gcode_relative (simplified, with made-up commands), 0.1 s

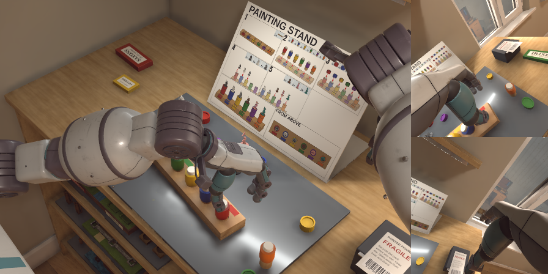R 705 -207 400, 12 1 -99, 99 -10 12, 119, tips 21 -14 152, 30 130 154, 6 130 155. L 563 23 133, 0 0 -100, -97 25 0, 60, tips 22 -18 153, 33 -98 155, 9 -98 155. Camera 55 -473 997, 46 55 -70, 76 -64 0

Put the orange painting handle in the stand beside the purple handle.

T2 G91 G1 X-1.1 Y-21.3 Z-4.5 A0.0 B0.0 C0.0 S60.1
